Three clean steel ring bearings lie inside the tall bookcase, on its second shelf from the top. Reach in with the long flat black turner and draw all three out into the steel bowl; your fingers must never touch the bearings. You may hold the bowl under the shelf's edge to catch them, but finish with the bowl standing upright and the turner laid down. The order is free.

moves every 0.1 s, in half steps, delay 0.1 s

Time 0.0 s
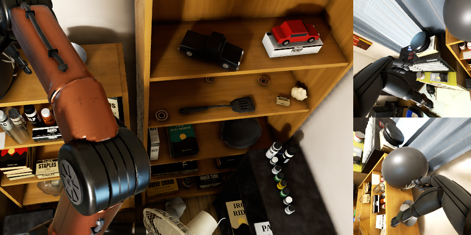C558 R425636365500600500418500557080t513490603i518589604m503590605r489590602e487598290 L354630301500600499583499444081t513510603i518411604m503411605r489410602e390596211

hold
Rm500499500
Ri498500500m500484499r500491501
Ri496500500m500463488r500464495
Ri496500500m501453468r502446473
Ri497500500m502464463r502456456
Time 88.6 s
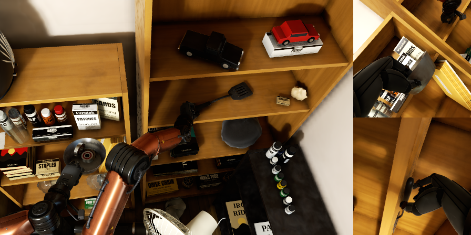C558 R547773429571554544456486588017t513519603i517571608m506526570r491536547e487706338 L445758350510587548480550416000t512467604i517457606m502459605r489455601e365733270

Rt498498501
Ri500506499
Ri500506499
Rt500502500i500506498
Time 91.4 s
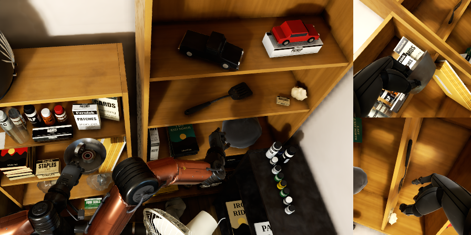C558 R572759389572554545455486588027t512518604i518588604m506526570r491536547e493694321 L445758350510587548480550416000t512467604i517457606m502459605r490454601e365733270

hold
hold
R500494498 L500492498
R500486498e500486498 L500484498e500492502
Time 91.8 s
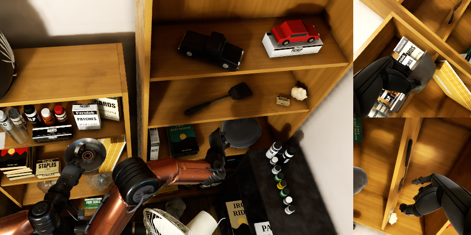C558 R572759389571554544456486588027t512518604i518588604m506526570r491536547e493694321 L445758350510587548480549416000t512467604i517457605m502459605r490454601e365733270

R500476498e502476500 L500474498e500482502
R500470498e502468500 L500466498e500472502
R500464500e500464500 L500460498e500462500
R500454500e498458498 L500452498e502456500
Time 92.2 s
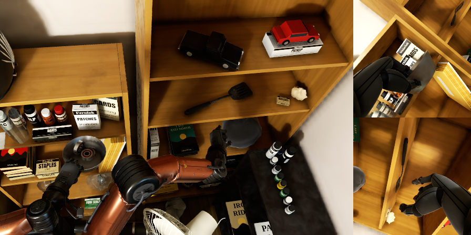C558 R572753389572554544456486588027t512518604i518588604m506526570r491536547e494687321 L445751350510587548480550416000t512467604i517457605m502459605r490454601e365727271

R500448498e498454496 L500446498e502452498
R500450498e498456498 L500446498e502452500
R500454498e498458498 L500450498e500456500
R500456500e500458498 L500454500e500458500
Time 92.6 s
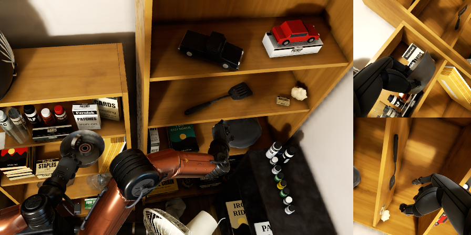C558 R572742389571554545455486588027t512518604i518588604m506526570r491536547e493678320 L445741350510587548480550416000t512467604i517457605m502459605r490454601e365717270

R500456500e500458500 L500456500e500458500
R500456498e500458500 L500456498t503466480e500458500
R500460498e500460500 L500458496e500462500
R500460498e500460502 L500458498e500462500
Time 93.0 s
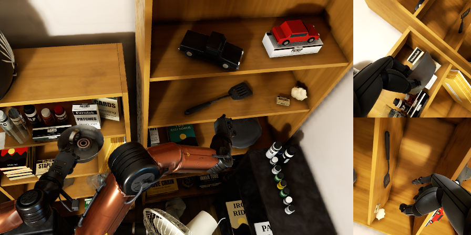C558 R572733389572554544456486588027t512518604i518588604m506526570r491536547e493669320 L445732350510587548480550416000t512467604i517457606m502459605r490454601e365707270

R500460500e500460502 L500456498e500460500
R500460500e500460500 L500456498e500460500
R500460498e500460500 L500458498e500462500
R500458498e500458500 L500456498e500460500
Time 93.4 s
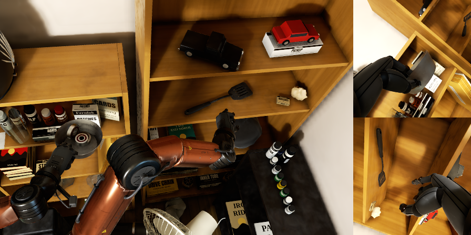C558 R572724389572554544456486588027t512518604i518588604m506526570r491536547e493660320 L445723350510587548480550416000t512467604i517457605m502459605r490454601e365699270

R500454498e500458498 L500454498e500458500
R500456498e500460500 L500454498e500460500
R500460498e500460500 L500458498e500462500
R500460498e502460500 L498458500e500460500
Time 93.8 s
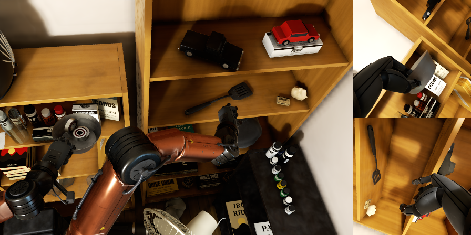C558 R572715389572554545455486588027t512518604i518588604m506526570r491536547e493651320 L445714350510587549480550416000t512467604i517457605m502459605r490454601e365690270

R502458498e500460500 L498456500e500458500
R500460500e500460502 L500458498e500460500
R500458500e500458502 L502456496e500460500
R500456498e500458500 L500454498e500458500
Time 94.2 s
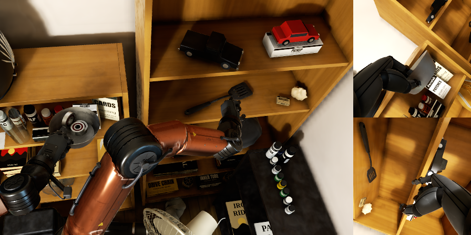C558 R572706389572554544456486588027t512518604i518588604m506526570r491536547e493642320 L445705350510587548480550416000t512467604i517457605m502459605r490454601e365681270

R500456498e500458498 L500452498e500458500
R500460498e500460500 L500456498e500462500
R500460498e500460500 L500458498e500462500
R500460500e500460500 L500458498e500460500
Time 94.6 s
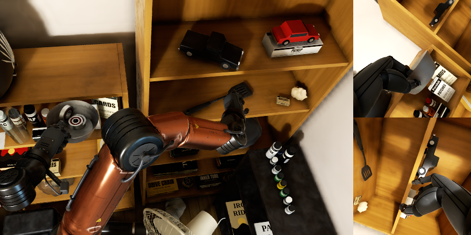C558 R572697389571554545455486588027t512518604i518588604m506526570r491536547e493633320 L445696350510587548480550416000t512467604i517457605m502459605r490454601e365672270

R500462498e500460502 L500460498e500462500
R500466498e502462504 L500464498e498466502
R500474498e502468504 L498472498e498474502
R500484498e502482502 L498482500
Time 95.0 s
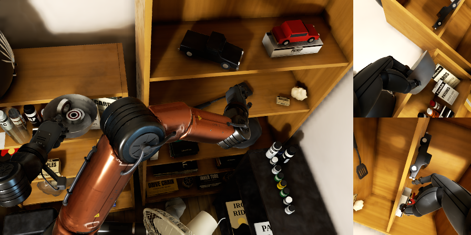C558 R572690389572554544455486588027t512518604i518588604m506526570r491536547e494625321 L445689350510587549479550416000t512467604i517457605m502458605r490454601e365664271

L500490500
hold
hold
hold
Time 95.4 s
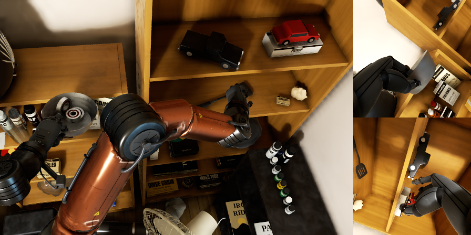C558 R572690389572554544456486588027t512518604i518588604m506526570r491536547e494624321 L445688350510587548480550416000t512467604i517457606m502459605r490454601e365664271

hold
Rt501480500i495492501m499511492r500499506 L500496502
Ri495492501m499509491 L501496510502498500500
Ri496494500m499508494r500499505 L502496522
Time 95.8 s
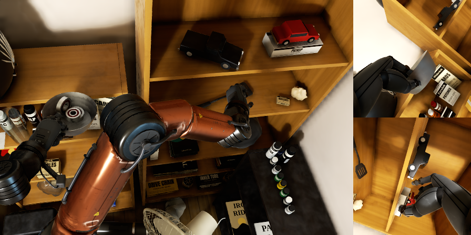C558 R572690389572554544456486588040t512504605i514581606m505534563r492535552e494624321 L445688351510587549480550415000t512467604i517457605m502459605r490454601e366664271

Ri498500499m500503499r500499504 L503498534502498500500
L503498548502496500500e524510520
Ri500503498 L500496560e528514523
Ri500504498 L501496570504498498500
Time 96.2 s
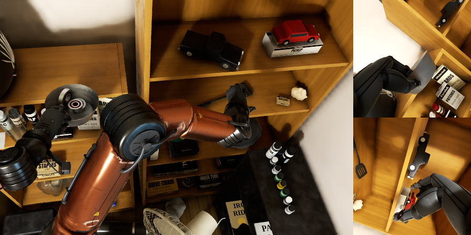C558 R572689389572554544456486588046t513498604i512577607m505537562r492534555e494624321 L445689362509587548482549415000t512467604i517457605m502458605r490454601e371665275

Ri500504498 L499498576
Ri500504498 L499498576504498500500
L501496576e551510527
L501496576504498500500e555518529
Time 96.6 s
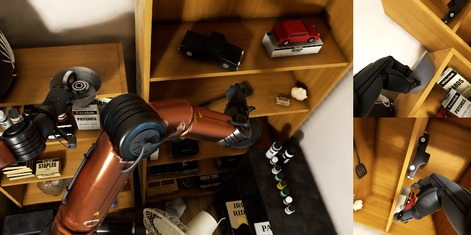C558 R572690389572554544456486588046t513498604i513577607m505537562r492534555e494624321 L446689379509587549483550415000t512467604i517457605m502458605r490454601e381667281

L499498574
L498500566506498499500
L500504558
R500498498 L500508546508498499500
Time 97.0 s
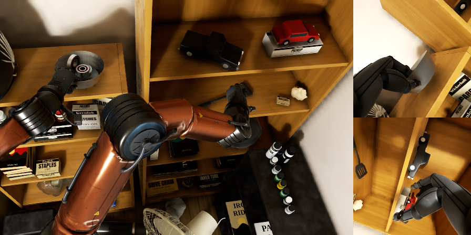C558 R572690389572554544456486588046t513498604i513577607m505537562r492534555e494624321 L445691394508586550484551415000t512467604i517457605m502458605r490454601e393670285

L499510536
L497512528508500499500
L498512522510500497500
L500512516
